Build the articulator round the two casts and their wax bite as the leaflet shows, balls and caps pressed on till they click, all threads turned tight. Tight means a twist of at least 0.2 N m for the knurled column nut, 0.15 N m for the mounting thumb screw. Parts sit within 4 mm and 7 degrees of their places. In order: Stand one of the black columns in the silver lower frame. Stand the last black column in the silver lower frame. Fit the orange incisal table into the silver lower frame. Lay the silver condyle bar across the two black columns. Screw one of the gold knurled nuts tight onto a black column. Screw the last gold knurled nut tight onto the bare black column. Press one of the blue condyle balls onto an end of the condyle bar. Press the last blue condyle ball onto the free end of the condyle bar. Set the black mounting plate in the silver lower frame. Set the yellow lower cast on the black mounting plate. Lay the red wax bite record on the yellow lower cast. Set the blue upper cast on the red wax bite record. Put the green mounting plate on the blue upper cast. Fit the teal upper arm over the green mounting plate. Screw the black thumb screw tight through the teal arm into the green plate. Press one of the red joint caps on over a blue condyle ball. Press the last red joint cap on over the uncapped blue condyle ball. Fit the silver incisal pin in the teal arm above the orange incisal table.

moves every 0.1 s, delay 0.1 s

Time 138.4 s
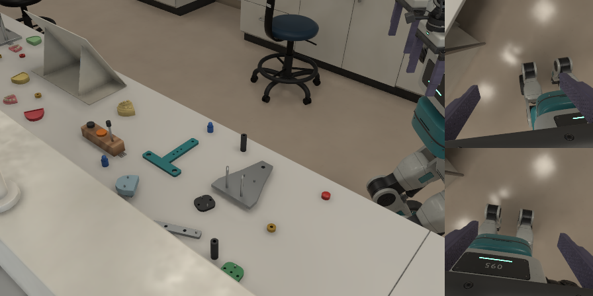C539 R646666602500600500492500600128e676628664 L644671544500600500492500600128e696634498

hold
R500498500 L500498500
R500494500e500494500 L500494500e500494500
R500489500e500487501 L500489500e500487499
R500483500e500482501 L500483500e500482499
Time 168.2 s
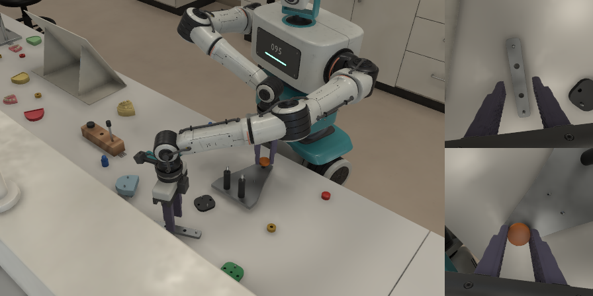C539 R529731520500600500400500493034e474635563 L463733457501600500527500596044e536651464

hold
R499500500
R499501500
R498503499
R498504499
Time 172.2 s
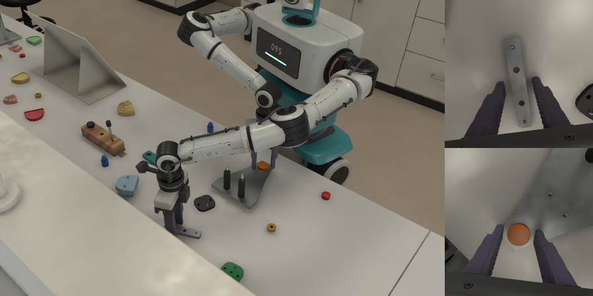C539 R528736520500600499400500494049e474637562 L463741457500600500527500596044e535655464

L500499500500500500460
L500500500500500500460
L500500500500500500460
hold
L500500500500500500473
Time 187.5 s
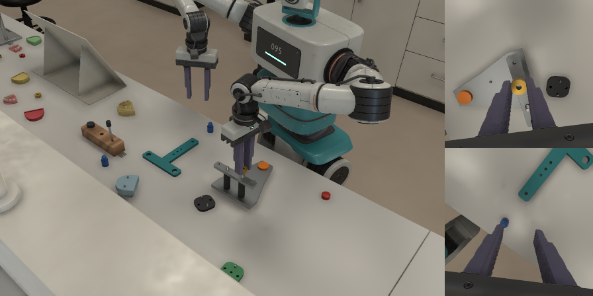C539 R475702570500600500402500518049e452627641 L510711487501600500426501433023e573627449

hold
L500500499
hold
hold
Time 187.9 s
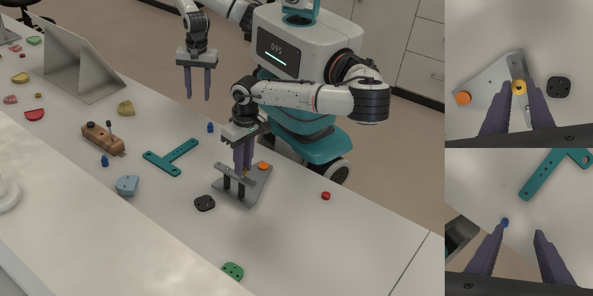C539 R475702570500600500402500518049e452627641 L510711487501600500426500433023e572627449

hold
L500501500500500501500
L500502500
L500503500
L500504500
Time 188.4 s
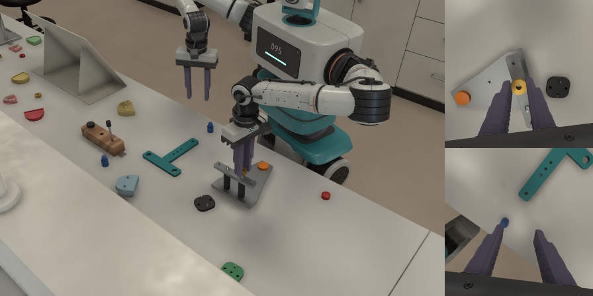C539 R475702570500600500402500518049e452627641 L510712487500600500426500433023e573628449

L500504500
L500504500
L500504500
L500503500
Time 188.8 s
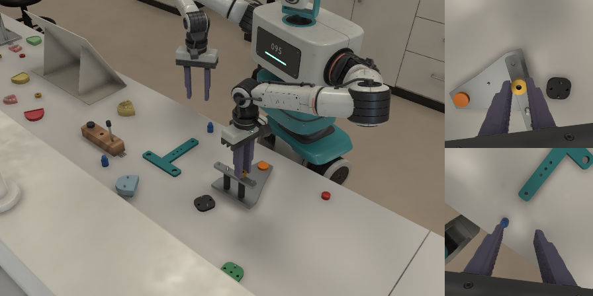C539 R475702570500600500402500518049e452627641 L510713487500600500426500433023e573628449

L500502500
hold
hold
L499501500500523500500
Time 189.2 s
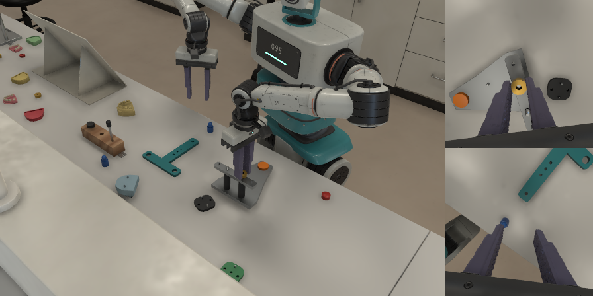C539 R475702570500600500402500518049e452627641 L510714487500600500426500433023e572629448

L499501500500547500500e500504499
L499501500500555500500
L499501500500555500500
L499501500501555500500e500505498
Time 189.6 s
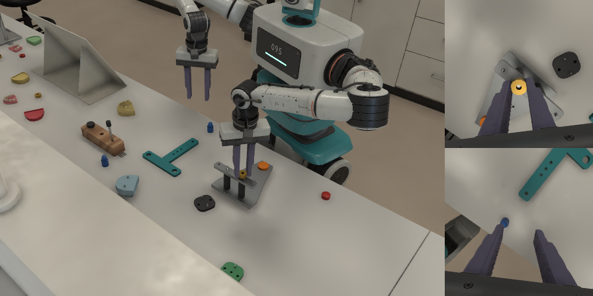C539 R475702570500600500402500518049e452627641 L510714487500600500400500492023e572630448

L499501500501555500500
L499501500500555500500
L499501500500555501500e500505499
L499501500501555500500
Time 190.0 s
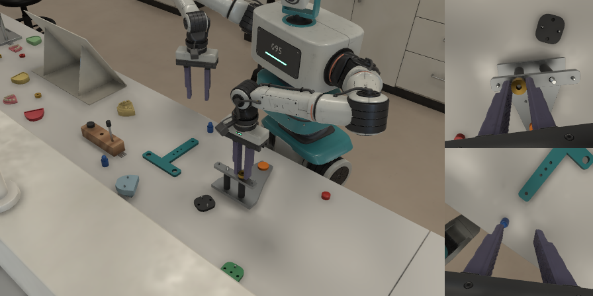C539 R475702570500600500402500518049e452627641 L510714487500600500428500569023e572633447

L499501500501556500500
L499501500501555501500e499504500
L499501500500555501500
L499501501500555500500
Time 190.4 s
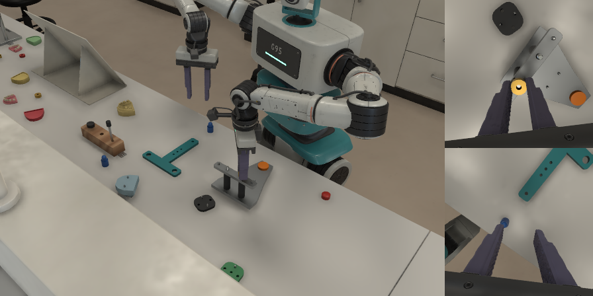C539 R475702570500600500402500518049e452627641 L510714487501600500503500600023e572635447

L499501501501555500500e499505499
L499501501501555500500
L499501501501555500500
L499501501501555500500e500505499
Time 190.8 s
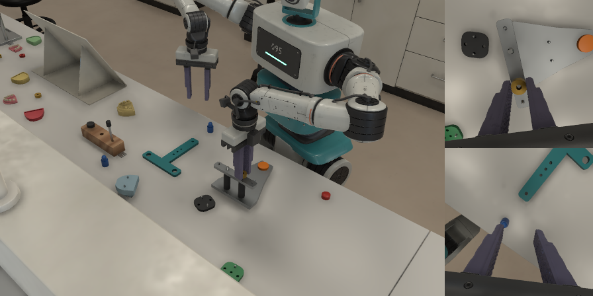C539 R475702570500600500402500518049e452627641 L510714487501600499577500564023e572637446

L499501501501555500500
L499501501501555500500e501502499
L499501501501555500500
L500501501501555500500
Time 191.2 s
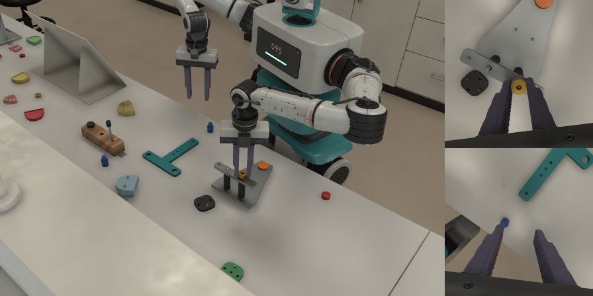C539 R475702570500600500402500518049e452627641 L510714487501600499600499496023e572639446

L500501501501555500500e502503499
L500501501501555500500
L500502501501555500500
L500502500501555500500e500503500
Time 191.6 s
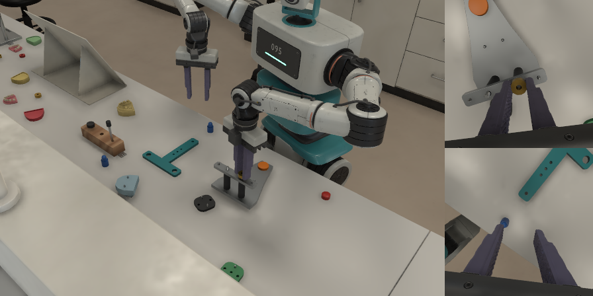C539 R475702570500600500402500518049e452627641 L510715487500600499555499416023e572640446

L500502500500555500500
L500502500500555500500
L500502500501551499510
L500502500501531500509
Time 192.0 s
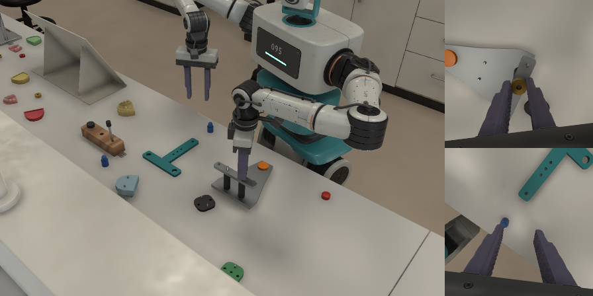C539 R475702570500600500402500518049e452627641 L510715487499600499475499403023e573642445

L500502500500511500500
hold
L500500500500496500500e499496501
L500499500500476500500e499496501
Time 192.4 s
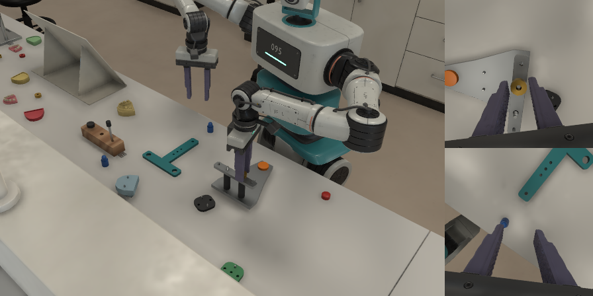C539 R475702570500600500402500518049e452627641 L510715487500600500458500409032e572643445

L500499500500455500500
L500500500500446500500e499497501
L500500500500445500500
L500500500500445500500e500494501
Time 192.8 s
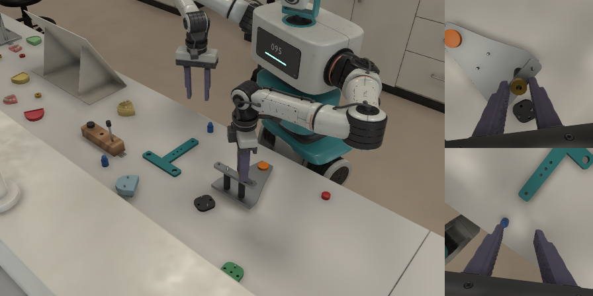C539 R475702570500600500402500518049e452627641 L510715487500600499513499401032e572641445

L500500500500445500500
L499500500500445500500
L500500500500445500500
L500500500500445500500e498495502
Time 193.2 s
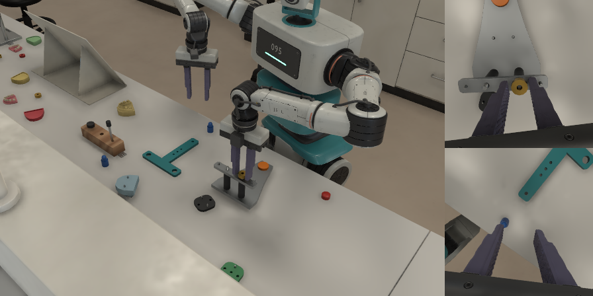C539 R475702570500600500402500518049e452627641 L510715487500600500588500453032e572640446

L500500500500445500500
L500500500500445500500
L500500500500445499500e499495501
L500500500500445499500
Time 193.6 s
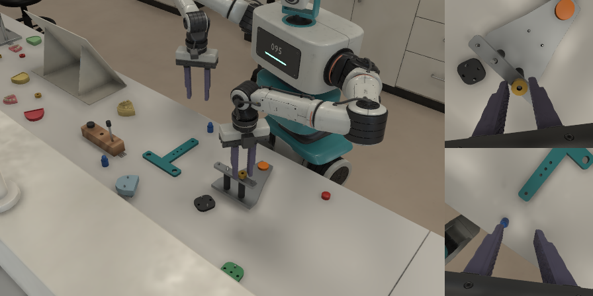C539 R475702570500600500402500518049e452627641 L510715487500600500594500534032e572639446

L500500500500445500500
L500500500499445500500e500495501
L500500500500445500500
L500500500500445500500
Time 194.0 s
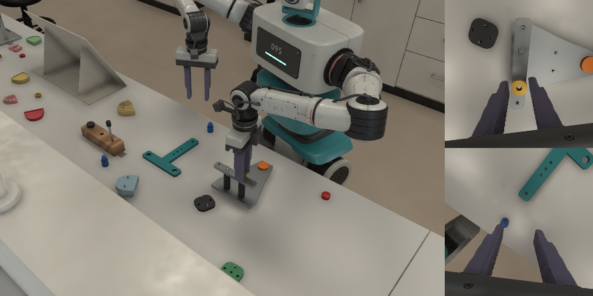C539 R475702570500600500402500518049e452627641 L510715487500600500537500593032e572637446

L501500500500445500500e500494502
L500500500500445500500
L500500500500445500500
L500500500500445500500e500496501
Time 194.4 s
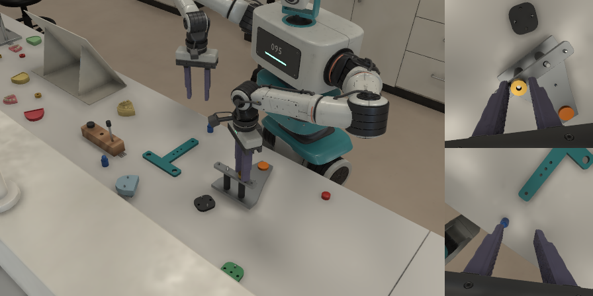C539 R475702570500600500402500518049e452627641 L510715487500600500455500589032e572635447

L500500500500445500500
L500500500500445500500e500494502
L500500500500445500500
L500500500500445500500e501494501
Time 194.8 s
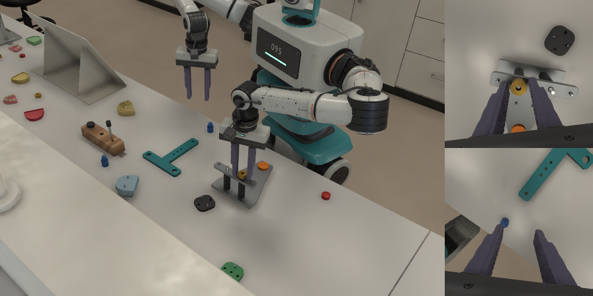C539 R475702570500600500402500518049e452627641 L510715487500600500403500525032e572632447

L500500500501449500468
L500500500500468500500
L500500500500489500500
hold
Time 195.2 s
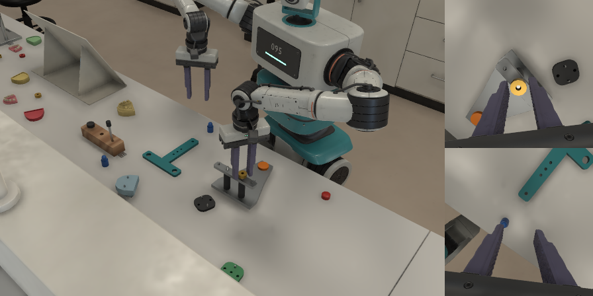C539 R475702570500600500402500518049e452627641 L510715487500600500406500466032e572631448

hold
hold
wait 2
L500500500500523500500e500500500
L500500500500547500500
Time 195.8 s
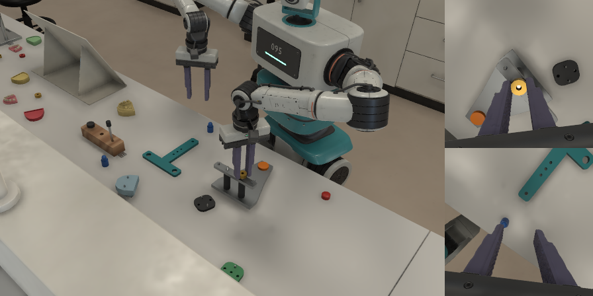C539 R475702570500600500402500518049e452627641 L510715487500600500406500466023e572631448

L500500500500555500500
L499500500500555500500e499504499
L499500500500555500500
L499500500501555500500
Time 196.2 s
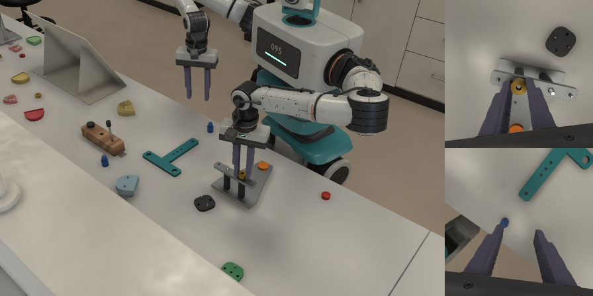C539 R475702570500600500402500518049e452627641 L510715487500600500409500542023e572633447

L499500500501555500500e500504499
L499500500500555501500
L499500500500555501500
L499500500501555500500e500504499
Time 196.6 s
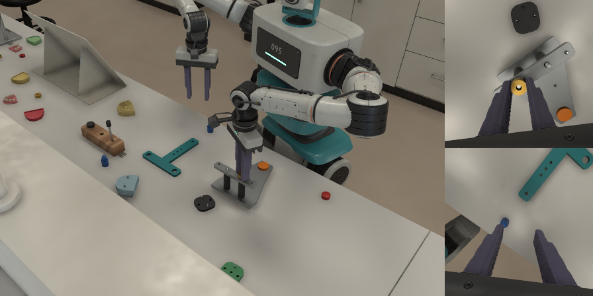C539 R475702570500600500402500518049e452627641 L510715487501600500471500596023e572635447

L499500501501555500500
L499500501500555501500
L499500501501555501500e499503500
L499500501501555500500
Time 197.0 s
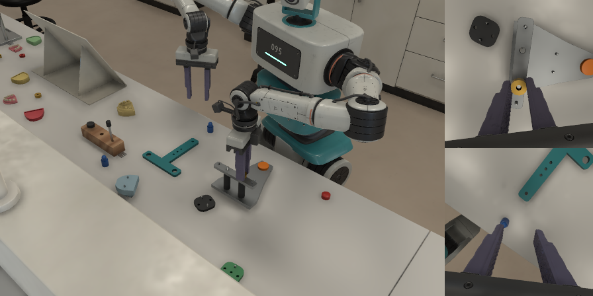C539 R475702570500600500402500518049e452627641 L510715487501600500552500586023e572637446

L499500501500556500500
L500500501501556500500e501503499
L500500501501555500500
L500500501500555500500
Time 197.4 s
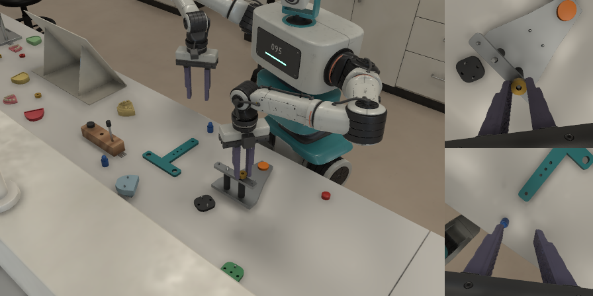C539 R475702570500600500402500518049e452627641 L510715487501600500598499517023e572638446

L500500501501555500500e501503499
L500500501501555500500
L500500501500555500500
L500500501500555500500e501503499
